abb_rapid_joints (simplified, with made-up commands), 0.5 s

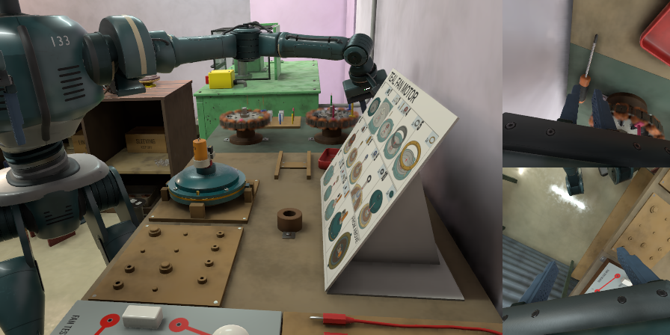R joints 108 38 -81 116 -69 101 -99, 357 -119 236, 0 0 -100, 0 100 0, 92. L joints 32 91 -37 64 64 -80 115, 305 787 100, -11 47 -88, -68 -68 -27, 20. Torso joints 335. Base. Camera 1004 -118 386, -76 53 -36, 59 81 -5
T_ROB_R: MoveAbsJ [107.6,38.2,-81.4,116.3,-68.9,100.9,-98.6], v10, fine, tool0;
T_ROB_R: g_MoveTo 91.6;
T_ROB_L: MoveAbsJ [32.0,90.6,-36.5,64.1,64.2,-80.4,115.1], v10, fine, tool0;
T_ROB_L: g_MoveTo 19.8;
Set_torso [334.9];
Set_base [0.0,0.0,0.0];

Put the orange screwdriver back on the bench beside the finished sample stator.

T_ROB_L: MoveAbsJ [35.4,102.0,-36.8,80.6,71.5,-89.4,122.1], v200, fine, tool0;
T_ROB_L: g_MoveTo 68.7;
